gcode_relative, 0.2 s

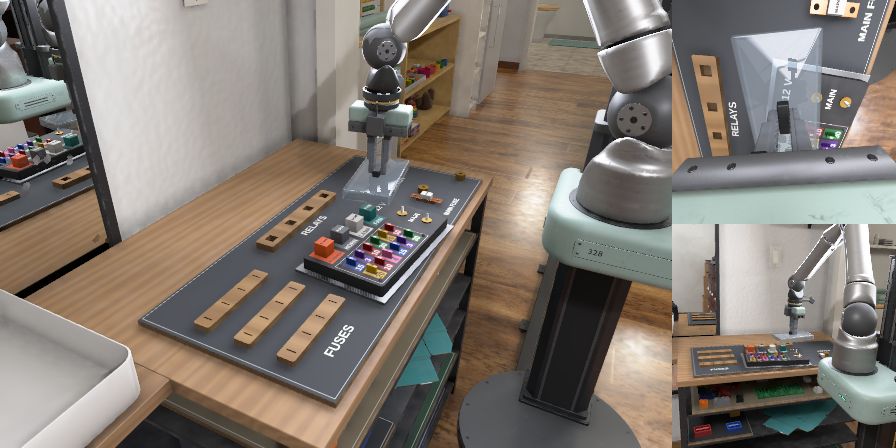R 99 -425 129, 0 0 -100, -16 99 0, 13. Base. Camera 948 -71 521, -77 -41 -49, -47 88 0

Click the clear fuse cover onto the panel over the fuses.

G91 G1 X39.0 Y21.1 Z-0.7 A0.3 B-0.2 C-2.6 S0.0
